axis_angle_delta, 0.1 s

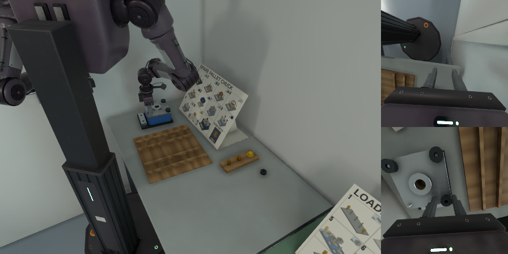R 346 -57 841, 0 0 -100, -88 -47 0, 37. L 228 202 940, 0 0 -100, 70 71 0, 37. Base. Camera -671 -554 1590, 76 21 -61, 24 -97 -2

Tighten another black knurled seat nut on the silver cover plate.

right position: 0.0 -0.1 0.0; rotation: 0.00 0.00 1.00 26.0
left position: 0.0 0.0 0.0
base: 0.0 0.0 0.0
